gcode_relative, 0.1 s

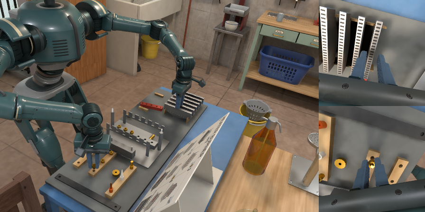R 449 -263 58, 1 0 -100, -86 -50 0, 13. L 545 220 88, 0 0 -100, 0 -100 0, 22. Base. Camera 901 -760 759, -35 75 -56, 87 48 10

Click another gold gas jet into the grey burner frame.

T1 G91 G1 X2.9 Y15.3 Z13.5 A0.0 B-0.1 C1.9 S0.0
